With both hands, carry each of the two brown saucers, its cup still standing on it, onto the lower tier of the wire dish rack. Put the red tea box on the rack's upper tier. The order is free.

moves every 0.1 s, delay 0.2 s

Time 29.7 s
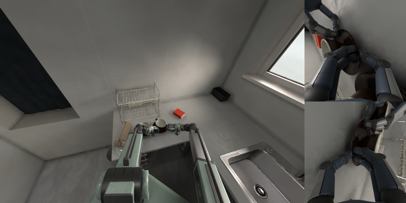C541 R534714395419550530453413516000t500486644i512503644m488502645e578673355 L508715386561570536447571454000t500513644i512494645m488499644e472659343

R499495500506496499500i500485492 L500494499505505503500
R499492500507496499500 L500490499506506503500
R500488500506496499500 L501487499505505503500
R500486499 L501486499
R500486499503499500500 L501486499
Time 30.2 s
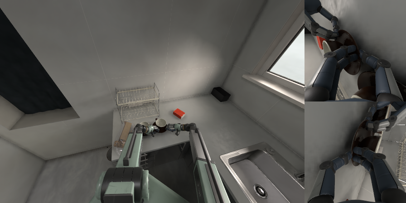C541 R534713395418550530451414509000t500487644i512503644m488501645e578672354 L508712386561570537443572460000t500513644i512494646m488500644e471657342

R500489500 L501490499501502501500
hold
Li500522488m500512493
hold
hold
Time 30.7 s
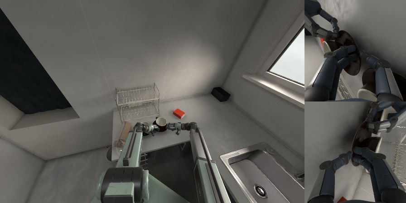C541 R534709395418549530451413507000t500486644i512504644m488501645e578670354 L508709386561570537442572462000t500514644i512493646m488500644e472654341

R497488501501500499500 L498490502501502501500
R494479503502501499500i500483491m500484491 L494480505502503502500
R488471507503504498500 L488473511503504502500
R483471510503508498500 L482472517503505501500
R477473514502512498500 L476475524503505500500
R473477517500515499500 L472479529503505499500
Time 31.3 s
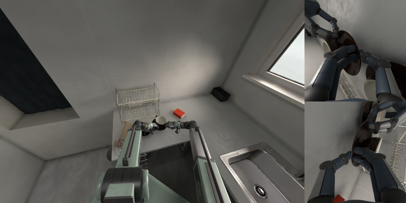C541 R531702397420550534449414507000t500486644i512504644m488501645e575663353 L505702389562570537440572465000t500514644i512493646m488500644e469649344

R470482520500517499500 L469484532503505499500
R468485521500518499500 L468488534503504499500
R467490523500518498500 L467492536504503499500
R467493523500518498500 L468495537504503499500
R468496525500518497500 L469497538505502499500
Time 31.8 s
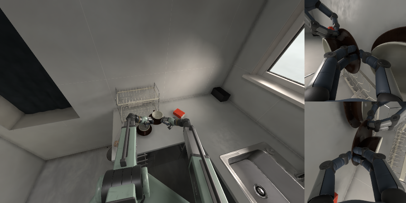C541 R519696405431552551450415519000t500486644i512503644m488501645e559656350 L492696402566567535439574472000t500514644i512494645m488500644e457647357

R468497525501517497500 L470498539506502500500
R469497527502517496500 L471498539507501500500
R469498528502516495500 L472499540508500500500i500519490
R471498530502516494500 L474499540509499500500
R472498531501515494500 L476499541510497500500
